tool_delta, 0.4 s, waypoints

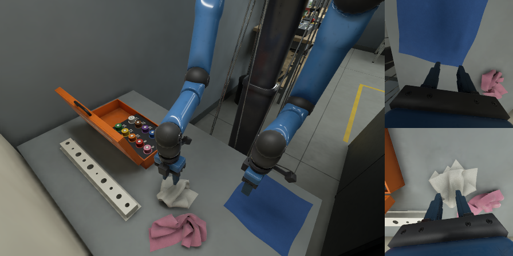R -54 606 370, 0 100 -1, 88 0 -47, 34. L 221 584 329, 0 100 1, -64 0 -77, 41. Base. Camera 701, 3 69 73, 100 -4 0

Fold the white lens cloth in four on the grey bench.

R516495496501500466500 L480502502499500500500 B500500500
